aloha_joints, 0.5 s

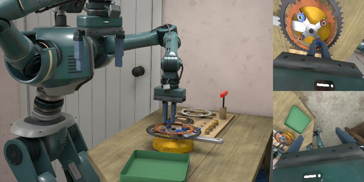R joints 146 57 -128 83 -63 106 -138, 436 -400 1206, 0 1 -100, -39 -92 0, 110. L joints 103 25 -111 99 100 -73 -20, 449 79 944, 0 0 -100, -100 0 0, 18. Torso joints 404. Base. Camera 945 -1261 1339, -42 89 -20, 90 43 1
[1.798, 0.438, -1.943, 1.730, 1.737, -1.272, -0.345, 0.16, 2.556, 0.995, -2.229, 1.445, -1.107, 1.847, -2.401, 1.00, 0.404, 0.000, 0.000, 0.000]

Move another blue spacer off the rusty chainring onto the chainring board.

[1.838, 0.547, -1.942, 1.747, 1.760, -1.310, -0.441, 0.11, 2.556, 0.997, -2.230, 1.450, -1.109, 1.844, -2.399, 1.00, 0.406, 0.000, 0.000, 0.000]
